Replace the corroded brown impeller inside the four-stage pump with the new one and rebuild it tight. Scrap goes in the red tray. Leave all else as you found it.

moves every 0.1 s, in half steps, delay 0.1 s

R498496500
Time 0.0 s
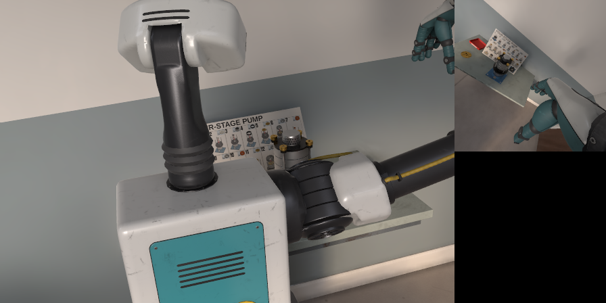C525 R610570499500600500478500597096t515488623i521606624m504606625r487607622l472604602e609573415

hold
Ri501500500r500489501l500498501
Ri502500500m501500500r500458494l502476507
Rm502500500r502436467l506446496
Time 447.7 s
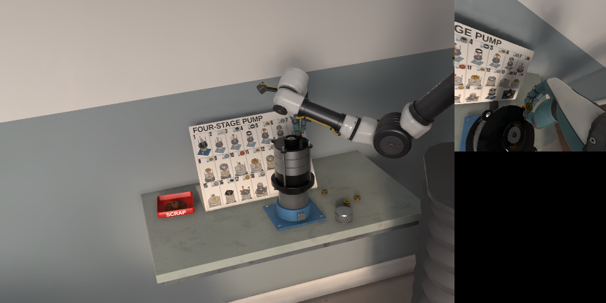C525 R550646599500600500536500593012t514533624i523560625m506560624r490543556l478542551e605628535

R502496498498484500500t500497500i500503500m500503500
R501496496500446500500t500496500i500505500m500505500
R501498496500408500500t500495500i500507500m500507500r500500503l500499501
R503498496500384500500t501496500i500505501r500498506l500498505
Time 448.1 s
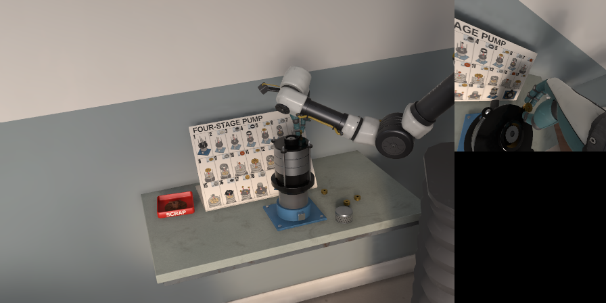C525 R550646599500600500515500599020t514529624i523564625m506564625r490543556l478542551e612631537

R502496498500378500500t501498500i500502500m501503501r500496505l500499504
R501496496500376500500r500498505l500500505
R501496496500378500500r500501503l501499504
R501496496498382502500i500501500r500501503l501499504
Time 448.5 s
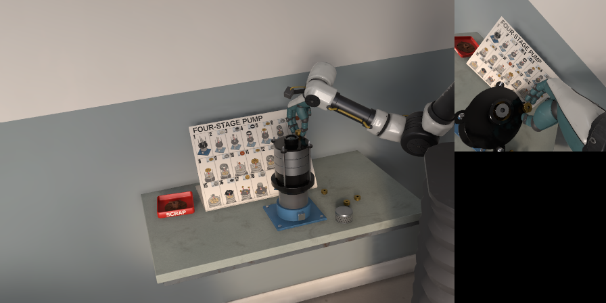C525 R550646599501600501438500579027t515526624i523567625m506568625r490540562l478540556e634630551

R501496496498384502500r500500502
R499496496498388502500
R499496496498394502500r500499501
R498496498498398502500r500499501
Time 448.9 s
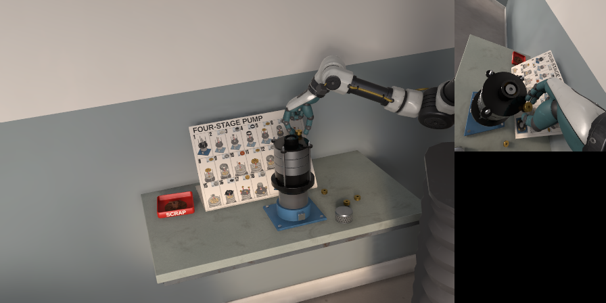C525 R550646599501600501401501514027t515526624i523568625m507568625r490541565l479539559e644618565

R500496498498398502500
R500496500498398500500
R498496498500396500500
R498496498500396500500
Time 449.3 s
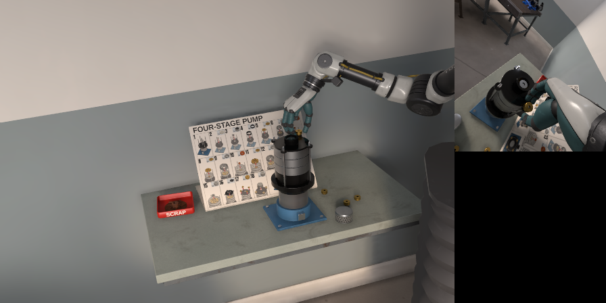C525 R550646599501600500414501449027t515526624i523568625m507568625r490540566l479539559e629612568

R499496494500426502500
R501494494500464500500
hold
Rm500501500
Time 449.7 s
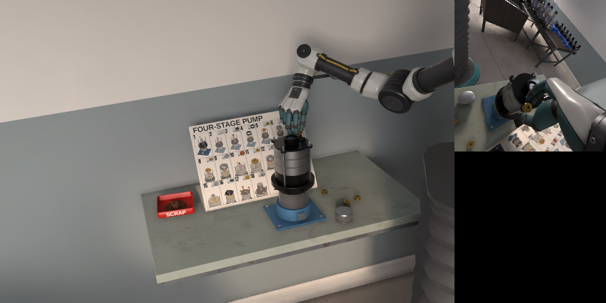C525 R549646599500600500443500418027t515526624i523568625m506567625r490540566l479539559e617608566

hold
hold
R501498496500500500500t500504500i500496500m500496500
hold
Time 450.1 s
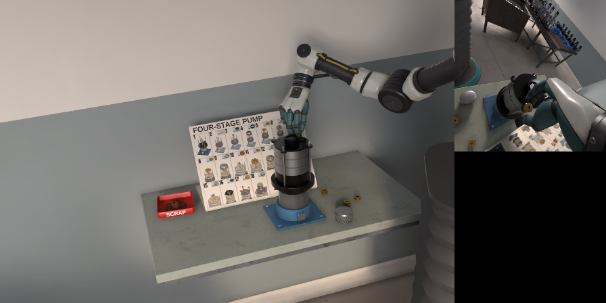C525 R550646599500600500443500418027t515526624i523568625m506567625r490540566l479539559e617608566

Rt500504500i500496500m500495500
R502496498500502500500t500504500i500496500m500495500
R502494498500508500500t500499500i500496500
R500496498500522500500t500501500i501500500m500500499
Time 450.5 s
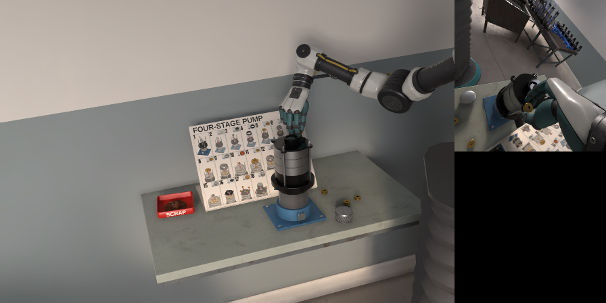C525 R550646599500600500442500418017t515530624i523563625m506561625r490540566l479539559e618609566

R502496498502554500500t501508498i500498499m500497498r500500499l500500499
R502496498502586500500t501512497i499496499m500496498r500500497l501500497
R505496495500600500500t501512497i499496499
R501496494500602502500t502512496i499494498m499494497r500500497
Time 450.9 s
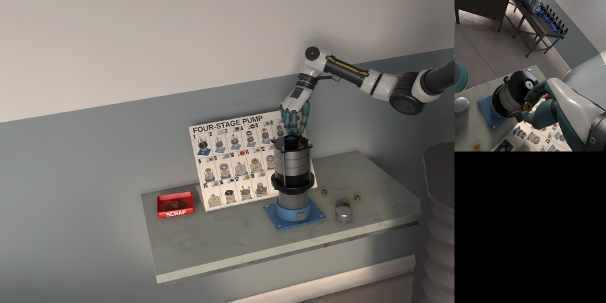C525 R550646599501600501415501448015t514532624i524562625m506561625r490540564l479539557e634613568

R499496494500602502500t503514495i499492497m499492496r500500497l501500498
R499496494500604502500t504516494i499491497m499490496l500500498
R499494494500606502500t504519493i498491497r500500497l500500498
R499494494502608500500t504521492i498490496m500490495r500500497l500500498
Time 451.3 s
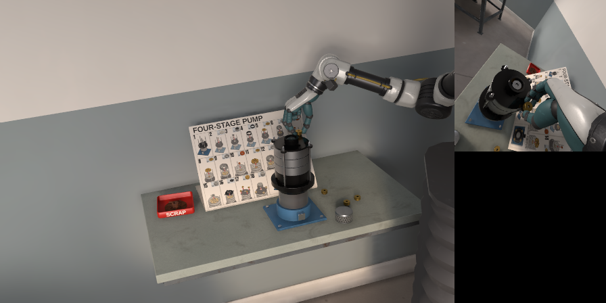C525 R550646599500600500401500513013t514533623i524561625m506560624r490540561l479539555e644620564

R499494496502614500500m500490495l500501498
R499494496502616500500t504522492i499488496m500489495r500501498l500501498
R499494496500620500500
R499494496500622498500
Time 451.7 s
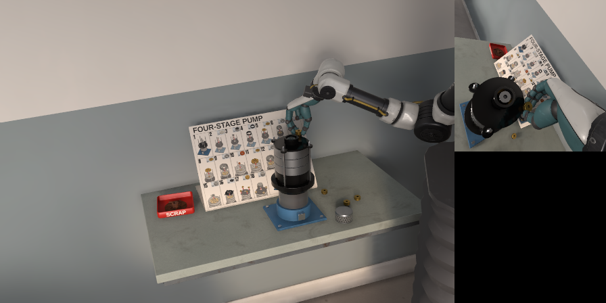C525 R550646599499600500437500578012t514533623i524561625m506559624r490540558l479540552e630632547

R496494497500622498500r500501499l500501499
R496494497500620498500
R496494497502612498500
R498494498502578498500r499501499l500501499
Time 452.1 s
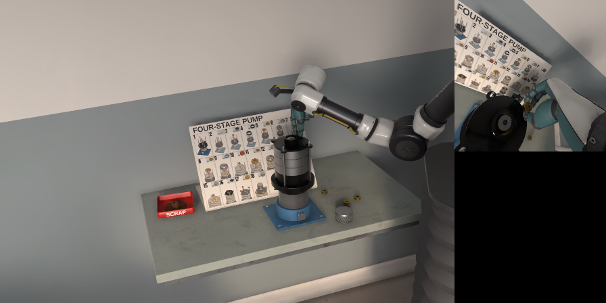C525 R550646599499600499513501599012t514533624i524560625m506559624r490541557l478541551e609630536

hold
hold
hold
R498494498500502498500t503512497i499495499m500495498
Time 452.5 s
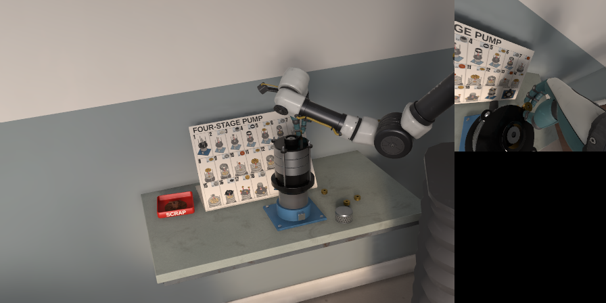C525 R550646598500600500536500593012t514533624i524560625m506559624r490542556l478542551e605628535

Rt499500500i500499500m500500501
R498494498500496500500t500498500i500502500m500502500
R498496498500482500500t500496500i500504500m500504500
R500496498498446500500t501496499i500505499m500504499
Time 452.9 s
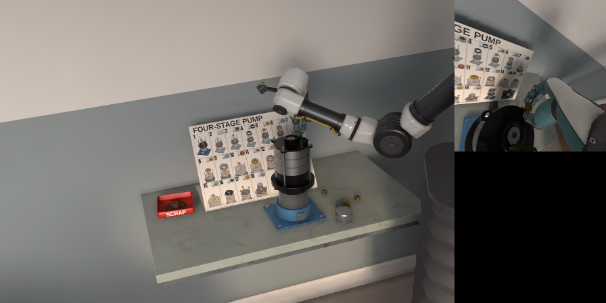C525 R550646599500600500535500594016t513530624i524562625m506561625r490542556l478542551e605628535

R501496496498408500500i500503500
R505496497500384500500t500498500m500502500r500500501l500500501
R505496497502378500500t501499501i500501501m500503501r500498503l500499501
R502496498500378500500i499502501r500499506l501498505
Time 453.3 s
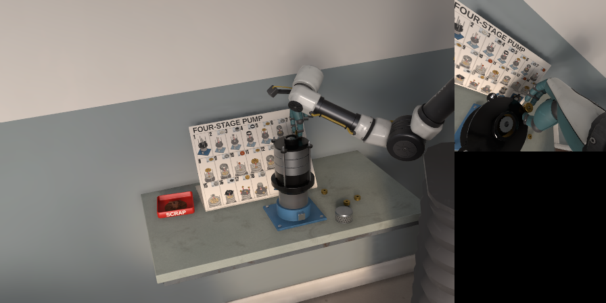C525 R550646599500600500475500597024t514526623i524566625m506565624r490542557l478542551e623633542

R500496498500378500500l501499503
R499496496498382502500m500501500r500500503l501498506
R499496496498382502500r500500502
R499494496498388502500r500500502l500499504
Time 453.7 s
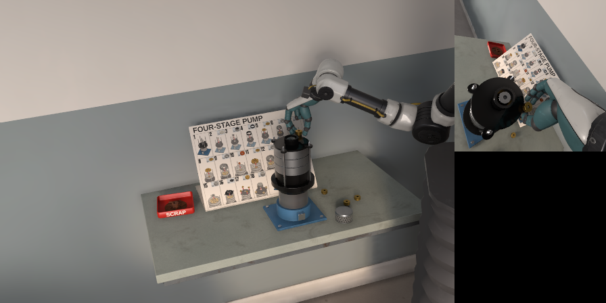C525 R550646599501600501413501549026t514526624i523568626m506567625r490541562l479539556e642624560

R499496494498394502500r500500502
R500496498498398502500r500500502
R500496500498398502500r500500502
R500496500500398502500
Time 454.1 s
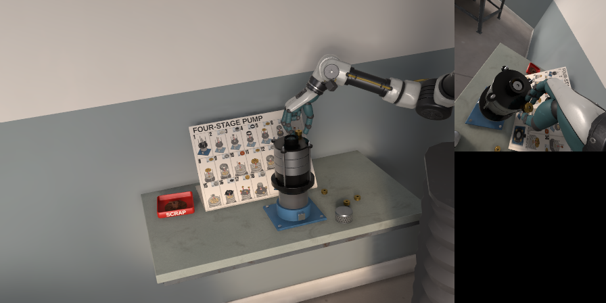C525 R550646598501600500402501480026t514526624i523568626m506567625r490540565l478539559e639615568

R498496498500396500500
R500496498500398500500
R499496496498428500500
R501496494500464500500
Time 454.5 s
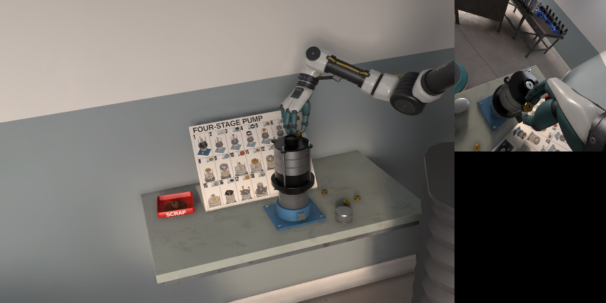C525 R550646599500600500436500423026t514526624i523568626m506567625r490541566l478539559e619609566

R503496496
Rm501501501
Rm501502501
Rt501505500i500494499m500496500
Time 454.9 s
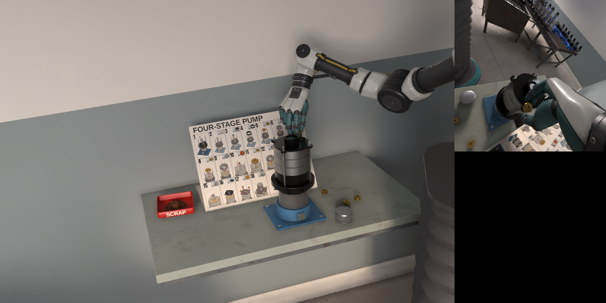C525 R550646599500600500443500418026t514526624i523568626m506567625r490541566l478539559e617608566

R501496496500500500500i500494500m500495500
Ri500494500m500495500
Rt500499500i500498500
R503496496500504500500t500506498i500499499m500499499l501500500
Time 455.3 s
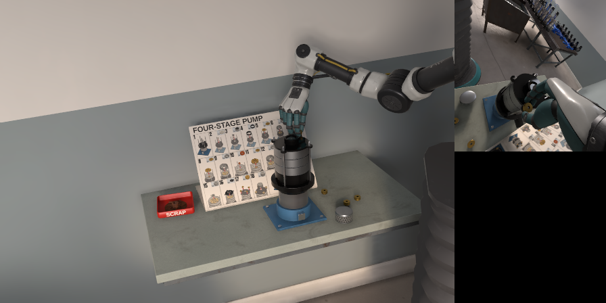C525 R550646599500600500443500418017t515529625i524562626m506562625r490541566l478539559e617608566

R503496496500512500500t501514496i499496498m500496497r500500497l501501498
R502496498502534500500t501512497m500497498
R500496498502568500500t501511497m500496498r500500497l501500497
R501496496500594500500t502513496i499494498m499494498r500500497l501500498
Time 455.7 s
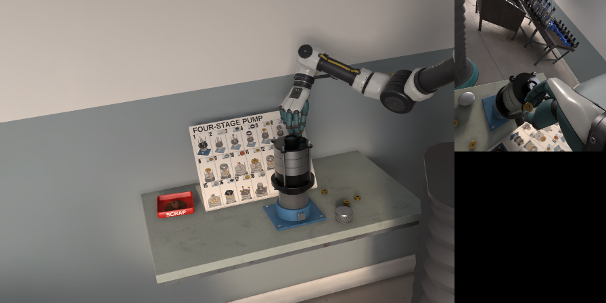C525 R550646599501600500432501427014t515532624i523561625m506562624r490541563l479540557e625611567

R501496496500602502500t502514496i499493498l500500498
R501496496500602502500t502514495r500500497l500500498
R499496496500602502500t502517494i499491497m500492497r500500497l500500498
R499496496500602500500t503519493i498489496m500491496l500501498
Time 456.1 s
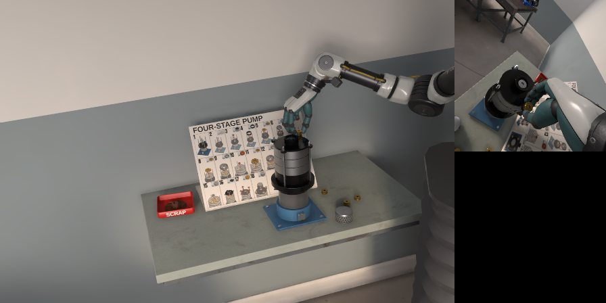C525 R550646599500600500401500486013t515533623i524561625m506561624r490540560l479540555e643616567

R499496496500606500500t503521492i498488496m500490496r500501497l500501498
R498496498500610500500l500501498
R498496498500614500500t504522492m500490496l500501498
R498496498500618500500r500501499
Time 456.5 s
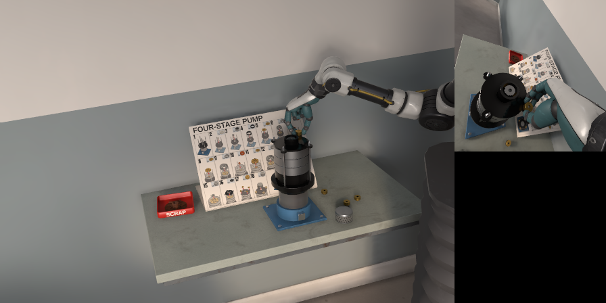C525 R550646599500600500416500554012t514533623i524560625m506560624r490541557l478541552e638628555

R498496498500622498500
R498496498500622498500
R500496498501622496500t504523491r500501499
R500496498498622498500
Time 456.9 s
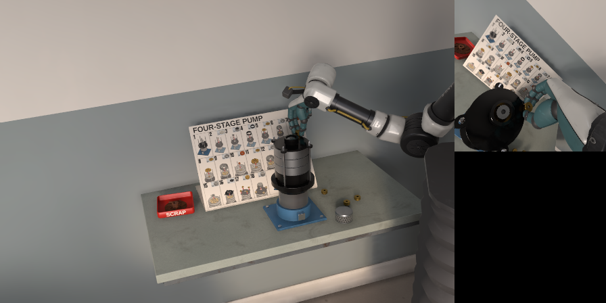C525 R550646599499600500481500598012t514533624i524560625m506560624r490542557l478542551e617632538

R500494498498602498500
R500494498500558498500
hold
hold
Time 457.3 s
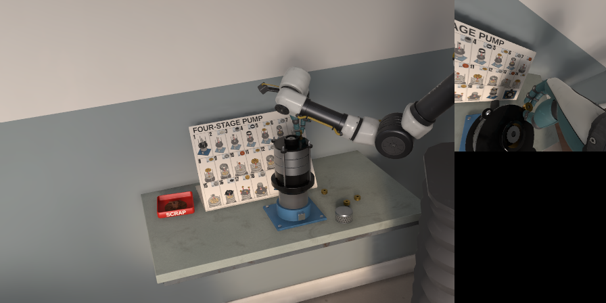C525 R550646599499600500536500593012t514533624i524559625m506560624r490543556l478542551e605628535

hold
R500494498498500498500t503513496i499494498m500495498
Rt500501500i500499500m500499500
R501496496498496500500t500498500i500502500m500502500
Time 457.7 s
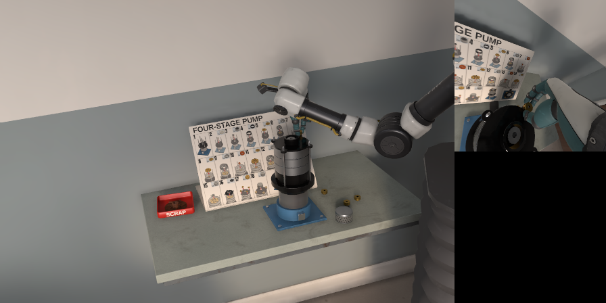C525 R550646599500600500536500593012t514532624i524559625m506560625r490543556l478542551e605628535

R501496496498484500500t500496500i500504500m500504500
R503498496500446500500t501495500i500506500m500506500r500499502l500499501
R502496498500408500500t501495500i499507500m500507500r500499504
R503496496500384500500t501497500i499504500m500504500l501498505
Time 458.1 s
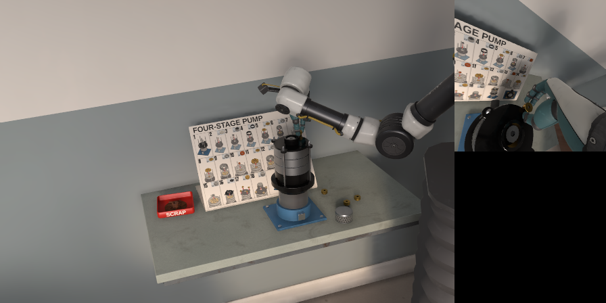C525 R550646599500600500515500599022t514527624i524564625m506565625r490542557l478541552e612631537

R503496496500378500500r500499506l501499503
R501498496500378500500l501498504
R501498496500378500500r500499505l501499503
R499496496498380500500r500500502
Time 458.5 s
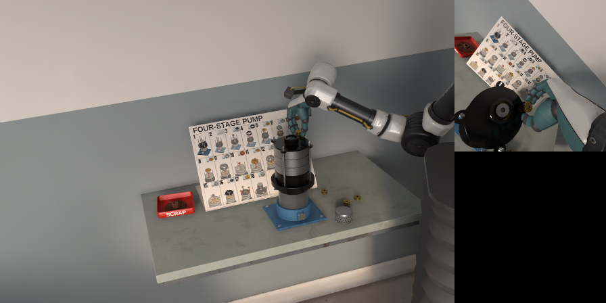C525 R550646599500600500439500579027t515526624i523567625m506568625r490541563l479539556e634630551

R501496496498382500500r500500502l500500502
R501496496498388502500
R500496498498396502500l500500501
R498496500498398502500l500501501
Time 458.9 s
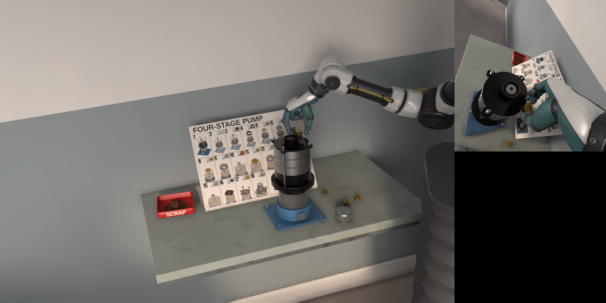C525 R550647598501600501401501514027t515525624i523567625m506568625r490540565l479539558e644618565

R498494500498400502500
R500496500498400502500
R500496498500396500500
R501496496500396500500
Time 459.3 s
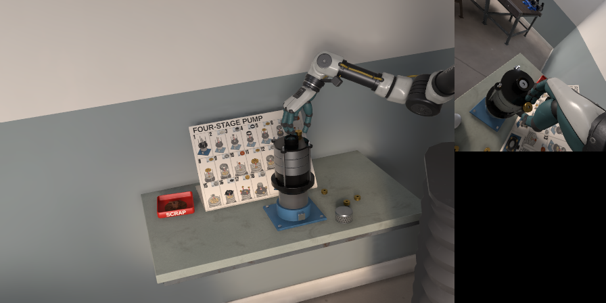C525 R550646599500600500414500449027t515525624i523567625m506568625r490540566l479539559e629612568

R499494494500426500500
R499496494500466500500
R503496496
Rm500501501
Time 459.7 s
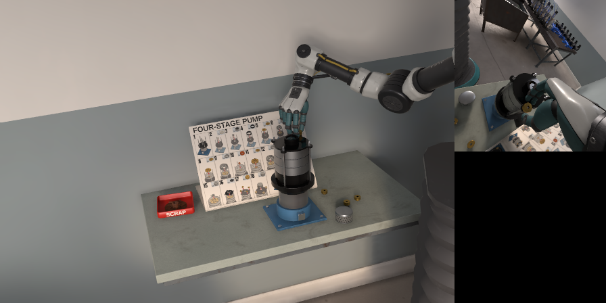C525 R549646599500600500443500418027t515525624i523567625m506567624r490540566l479539559e617608566

hold
hold
R501498496500498500500t500504500i500497500m501496500
Rm500495500
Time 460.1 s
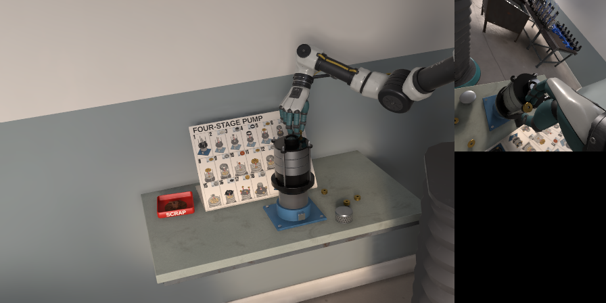C525 R550646599500600500443500418027t515525624i523567625m506567625r490540566l479539559e617608566

Rm500495500
R502496498500502500500t500504500i500497500m500495500
R502494498500510500500t500499500i500497500
R503496496500522500500
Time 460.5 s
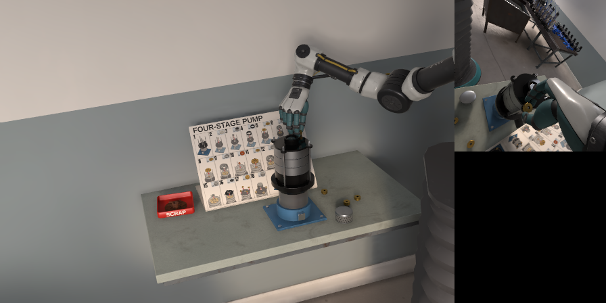C525 R550646599500600500443500418018t515529624i523564625m506561625r490540566l479539559e618609566

R502496498502554500500i500497500
R502496498502584500500t501507499i500499500m500497499
R505496497500602500500t501513497i500497499m499494497r500500497l500500497
R503496494500604502500t502519495i499494498m499491496l501500497
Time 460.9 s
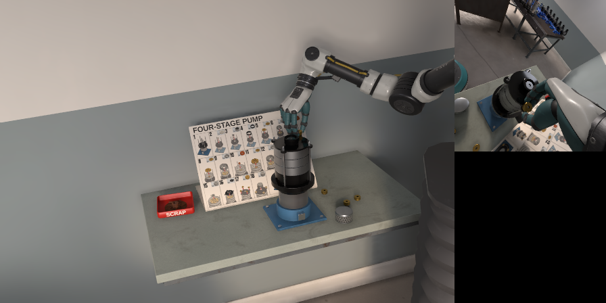C525 R550646599501600500415501447016t515530624i524562625m507561626r490540566l479539559e634613568

R501496496500602502500t503519494i498491497m499489495
R499496496500602500500t504520493i498490496m500487494r500500497l501501498
R499496496500604500500t503521492l500500498
R499496496502608500500r499500497l500500498
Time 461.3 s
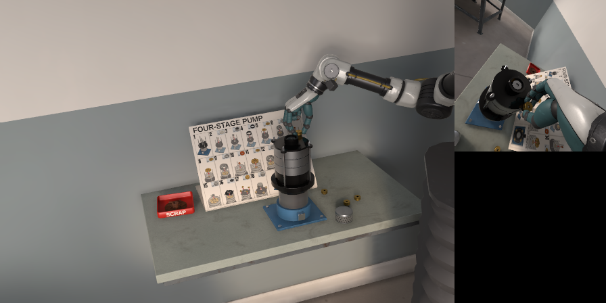C525 R550646599501600500401501514012t515533624i523561625m506560625r491540562l479540556e644620564

R499496496502612500500r499500497l500500498
R499494496502618500500l500501498
R498496498500620500500r500501497l500501498
R498496498500622498500
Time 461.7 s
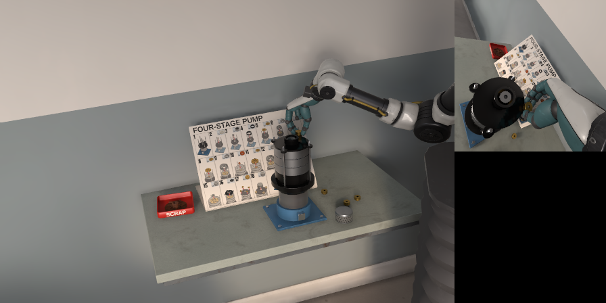C525 R550646599500600500437500578012t514533624i524561624m507560625r490540559l479540553e630632547

R498494498500620498500l500501498
R500494498500620498500
R500494498500614498500r500501499
R500494498502576498500
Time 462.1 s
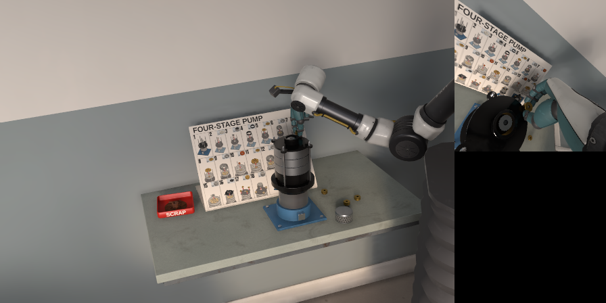C525 R550647599499600499513501599012t514533624i524561624m507560625r490541557l478542551e609630536

R500494498502534498500
hold
hold
Rt503516495i499493498m499491496r500501500
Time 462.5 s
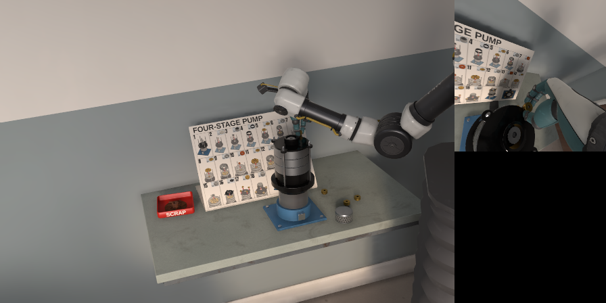C525 R550647599499600500536500593012t514533624i523560624m507560625r490542556l478542551e605628535

Rt501506499i500498500m500497499
R500494498500496500500t500499500i500501500m500501500r500499500
R500494498500484500500t500497500i500503500m500503500r500499500
R500496498500446500500t500496500i500505500m500505500
R500496498498408500500
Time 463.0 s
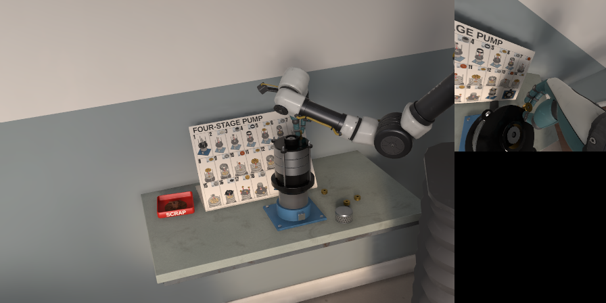C525 R550646599500600500530500596018t514530624i524563625m506562625r490542556l478542551e608629536

R503498496500384500500i500501500
R503496496500378500500t500498500m500503500r500500501l500499501
R503496496500380500500t501498500i500501500r500500503l500500503
R501496496500378500500r500499504l500499503
